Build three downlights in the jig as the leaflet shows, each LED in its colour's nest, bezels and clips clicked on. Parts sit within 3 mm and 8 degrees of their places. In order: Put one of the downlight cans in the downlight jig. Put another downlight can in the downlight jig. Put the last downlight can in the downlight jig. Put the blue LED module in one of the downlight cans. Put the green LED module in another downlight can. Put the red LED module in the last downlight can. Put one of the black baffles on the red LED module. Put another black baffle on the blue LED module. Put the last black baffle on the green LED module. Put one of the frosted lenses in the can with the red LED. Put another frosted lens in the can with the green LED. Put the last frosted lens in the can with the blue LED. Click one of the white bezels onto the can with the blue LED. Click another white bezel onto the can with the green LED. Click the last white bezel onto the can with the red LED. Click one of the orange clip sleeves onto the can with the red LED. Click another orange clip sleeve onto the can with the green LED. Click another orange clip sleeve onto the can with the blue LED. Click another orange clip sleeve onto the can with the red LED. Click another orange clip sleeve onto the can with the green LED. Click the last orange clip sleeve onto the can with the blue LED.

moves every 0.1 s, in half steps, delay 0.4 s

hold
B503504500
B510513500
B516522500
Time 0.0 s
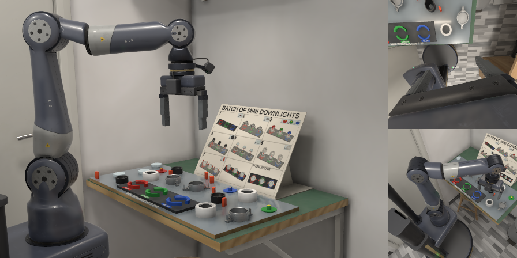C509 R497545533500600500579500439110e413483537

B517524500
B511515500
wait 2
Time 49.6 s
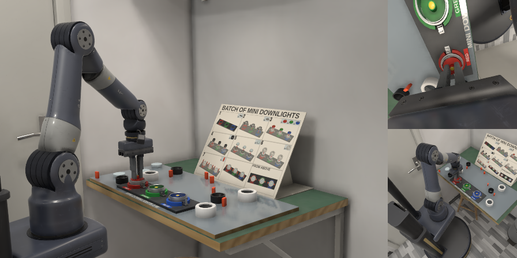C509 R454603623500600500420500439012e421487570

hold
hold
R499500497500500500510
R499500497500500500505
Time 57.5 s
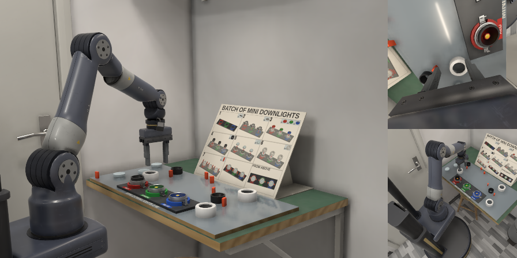C509 R473596650500600500416499445062e433497588

R518524526503502499500
R507510508
hold
R499498497500500500500
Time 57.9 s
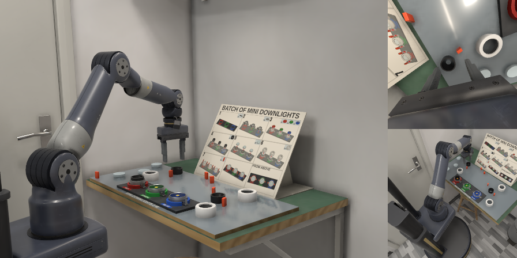C509 R485599667500600500414500449062e442510601

hold
hold
hold
hold
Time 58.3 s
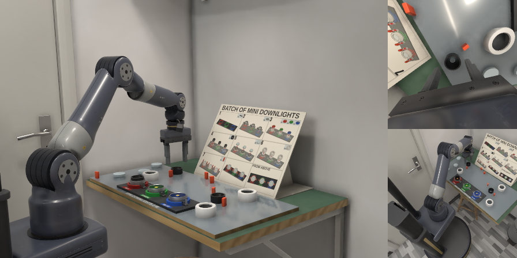C509 R486601669500600500414500449062e443511602

R499496497
hold
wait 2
R499514497
R499528497
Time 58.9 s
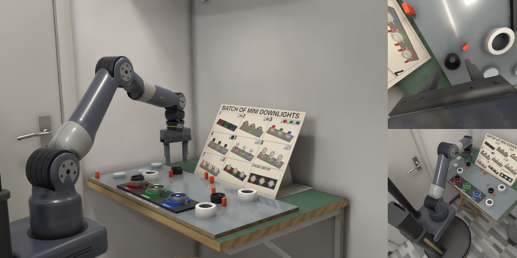C509 R486600668500600500414500449062e443511602

R499532497
R498526499
R498514499
hold
R499498497
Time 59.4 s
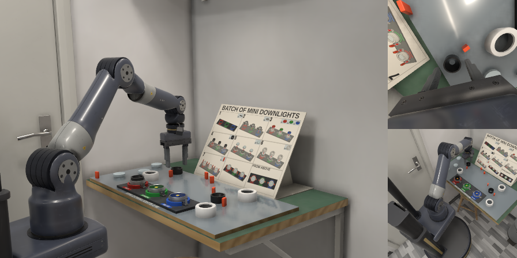C509 R486605668500600500414500449062e443513604

R499498497500500500460
R499498497500500500460
R501498498500500500460
R501498498500500500460
R499498497500500500460
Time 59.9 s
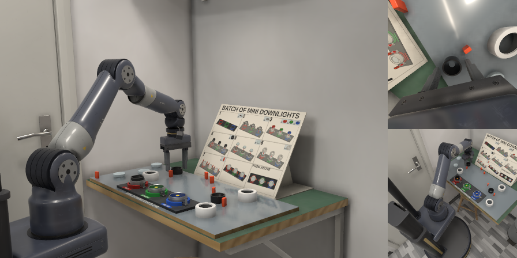C509 R485607668500600500414500449062e444513604

R499498497500500500490
R499498497500500500490
R499498497501500498490
hold
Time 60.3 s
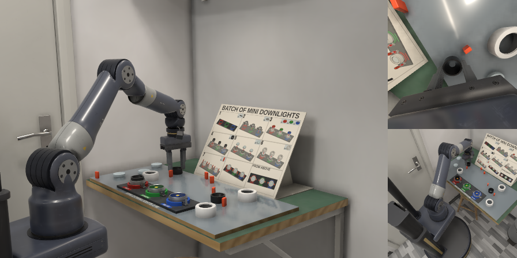C509 R485607668500600500414500449043e444513604

hold
hold
hold
hold
R501472498
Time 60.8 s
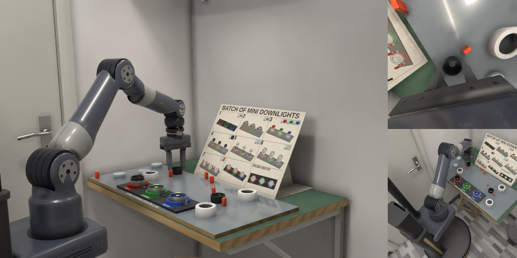C509 R485607668501600500414501449043e443513604

R499444493
R501430469
R503436437
R505460404
R505484379499500502500
R505498370
R505500370
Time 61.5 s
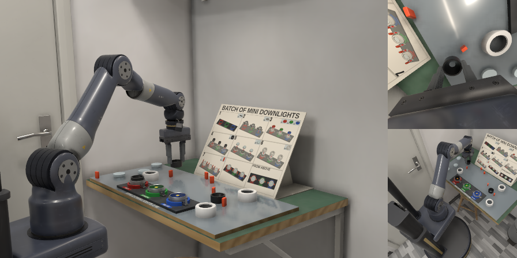C509 R486596664501600500414501449043e441506597

R504498372
R506498373
R506498373
R505500370
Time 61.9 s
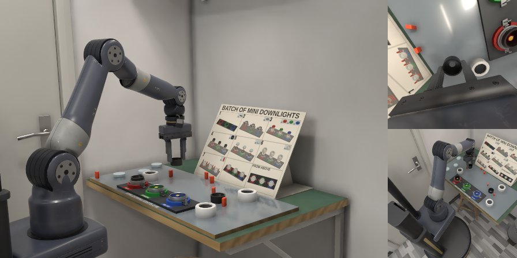C509 R487593639500600500414500449043e437495580

R506500373
R506500373
R506498378
R506500385
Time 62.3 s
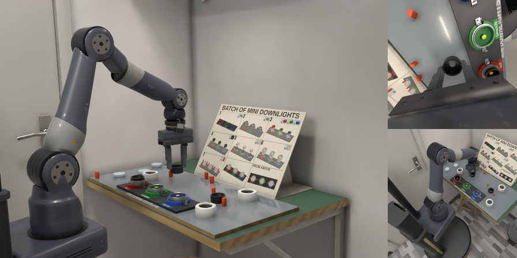C509 R488593612500600500414500449043e432489566

R504508413
R503514445
R503510474
R500504491500500500500
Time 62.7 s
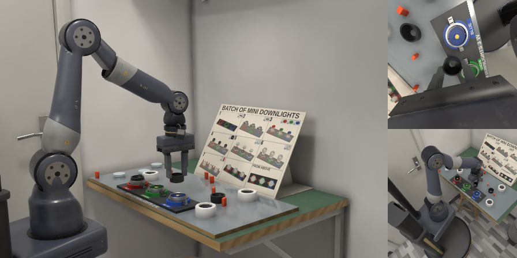C509 R489593585500600501414500449043e426486556

hold
R500500500
hold
hold
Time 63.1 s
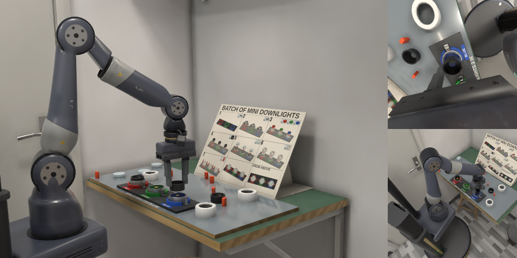C509 R490596574500600500414500449043e426486554

R502500501
hold
R502500501
hold
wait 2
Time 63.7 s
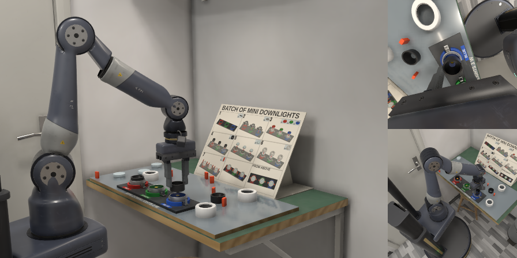C509 R490596575500600500414500449043e427486554

R498510499
R497518501
R499520502
R500516500
R501516498
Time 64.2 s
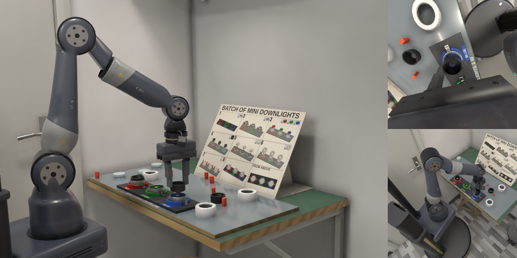C509 R490597575500600500414500449043e427486554

R501514498
R500512500
R498510499
R498506499
